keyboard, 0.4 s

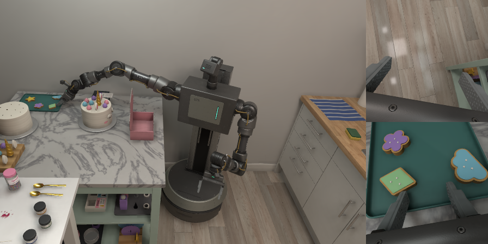R -771 1113 1658, -71 71 -6, -8 0 100, 61. L 272 1223 1014, -17 85 -50, -95 0 31, 110. Base. Camera 1953, 6 59 81, 99 -10 0

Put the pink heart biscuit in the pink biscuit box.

R> d39 w9 i1 l11
